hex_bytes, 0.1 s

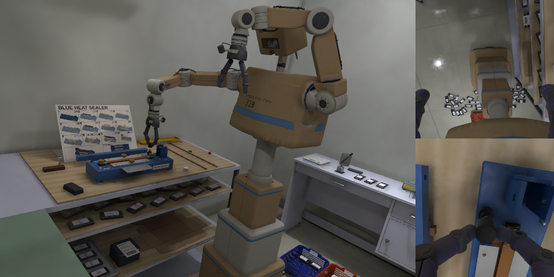R -244 464 1499, -1 100 0, 76 0 -65, 19, tips 0 -16 146, 0 19 146. L 102 74 1094, 0 100 0, -59 0 81, 126, tips 0 75 146, 0 -74 147. Base. Camera 600, 4 25 97, 99 -15 0

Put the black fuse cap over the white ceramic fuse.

8097FE833800800800F7B800800800800800800800800800800800800000800800800800800800800800800
